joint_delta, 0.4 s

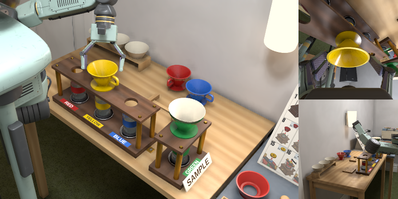R joints -68 101 63 116 34 104 78, 507 -24 225, -42 -33 -85, 62 -78 0, 111. Torso joints 603. Base. Camera -180 -765 906, 62 48 -62, 65 -76 6

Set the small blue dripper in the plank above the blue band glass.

R502505493494493505497504 B500500500
